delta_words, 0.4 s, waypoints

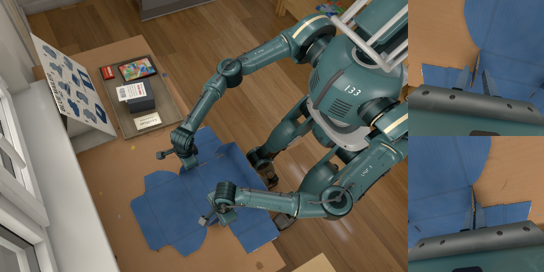R 7 1108 559, 9 99 4, -49 1 87, 2. L 121 1099 359, 0 100 0, -50 0 86, 30. Base. Camera 1156, 5 85 53, 100 -6 0

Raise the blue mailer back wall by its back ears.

R right 12 up 5 away 9 tipnear 8 tipleft 14 close 2 L right 11 up 8 away 6 tipaway 2 tipright 4 B500500500
